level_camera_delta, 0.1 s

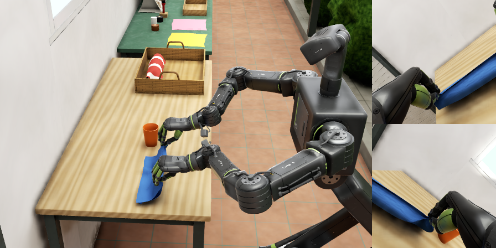R -83 965 1485, -51 86 3, -86 -51 -1, 0, tips 13 37 122, 21 46 124, 4 47 125, -13 47 122, -27 49 109. L -89 965 1251, -50 87 3, 86 50 -8, 0, tips 14 -39 122, 22 -46 124, 5 -46 124, -12 -47 121, -28 -49 109. Base. Camera 1061, 0 51 86, 100 -1 0

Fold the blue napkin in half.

R529526500500500500500t506531485i497482490m501490494r500501500l500500500 L529526498500500501500t505472486i496520490m499509495r500500500l500500500 B500500500
